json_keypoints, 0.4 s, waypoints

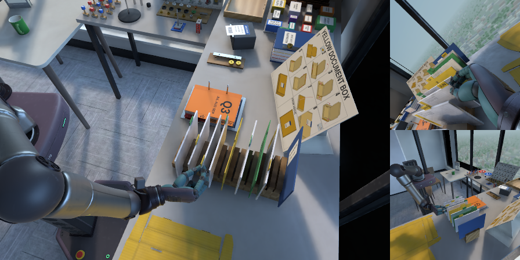R 579 -12 160, 51 85 -14, 86 -51 1, 0, tips 14 40 124, 26 53 125, 5 54 125, -10 41 58, -20 38 54. Base. Camera 589 -329 882, -4 54 -84, 100 5 -2
{"arm": {"points": [518.4, -114.0, 176.6, 570.4, -6.6, 160.0, 587.6, -16.8, 160.3], "thumb": [14.4, 40.3, 123.6], "index": [25.7, 53.3, 124.7], "middle": [5.0, 54.4, 125.4], "ring": [-9.5, 40.9, 57.6], "little": [-20.1, 38.5, 53.6]}, "base": [0.0, 0.0, 0.000]}

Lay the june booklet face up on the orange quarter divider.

{"arm": {"points": [513.4, -123.7, 330.7, 565.5, -16.3, 315.2, 582.7, -26.5, 315.0], "thumb": [20.7, 76.1, 103.1], "index": [19.6, 36.2, 115.9], "middle": [5.0, 34.9, 114.1], "ring": [-9.8, 40.6, 57.9], "little": [-19.3, 38.4, 54.0]}, "base": [0.1, 0.1, 0.000]}
